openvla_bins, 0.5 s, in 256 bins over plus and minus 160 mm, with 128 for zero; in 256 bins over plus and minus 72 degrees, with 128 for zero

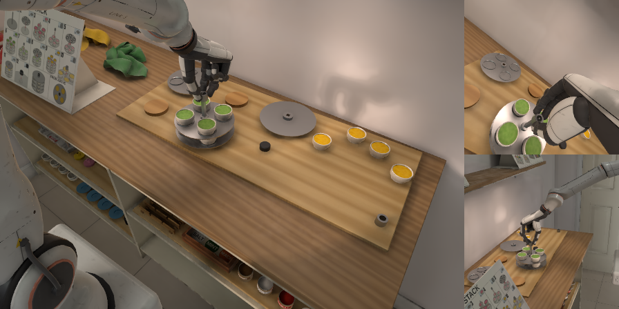R -81 -174 893, 0 71 70, 56 -58 59, 14, tips 21 48 176, 34 83 178, 9 83 178, -14 61 79, -31 60 72. Base. Camera 1514, 1 -71 -70

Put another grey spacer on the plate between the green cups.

128 148 147 128 128 128 0 129 123 129 129 130 128 128 130 128 128 128 128 128 128 128 128 128 128
